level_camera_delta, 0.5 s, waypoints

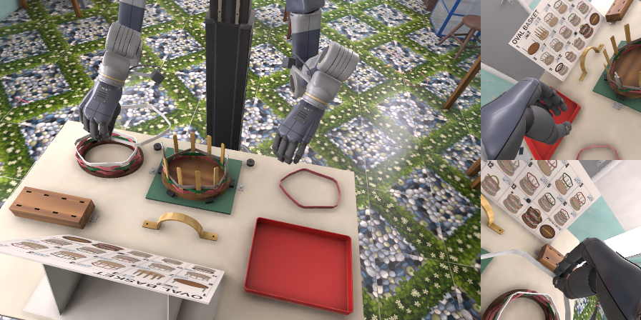R -296 624 572, -19 98 -2, -27 -7 -96, 0, tips 14 41 124, 20 52 125, 5 53 125, -13 48 121, -28 50 109. L 154 596 526, 0 100 0, 64 0 77, 17, tips 15 -31 124, 21 -63 126, 4 -63 125, -13 -64 121, -27 -66 109. Base. Camera 813, 6 77 63, 100 -7 0

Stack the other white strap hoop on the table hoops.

R395526525500497501500t502514495i500489495m499497499r500500500l500500500 L500500500t500500500i500500500m500501500r500500500l500500499 B500500500
